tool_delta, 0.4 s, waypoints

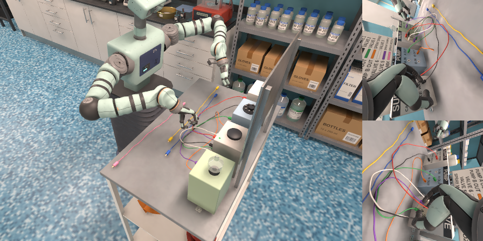R 54 739 743, 21 88 -42, 88 2 48, 13, tips 14 21 90, 15 57 91, 5 37 62. L 275 745 1090, 47 88 -4, 10 -1 100, 12, tips 14 -22 91, 15 -57 91, 6 -36 62. Base. Camera 864, 1 68 73, 100 -1 0

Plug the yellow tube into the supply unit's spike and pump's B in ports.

R552465508524499544500t500500500i500500500m500500499 L537564511474499455501t500500500i500500500m500500500 B500500500
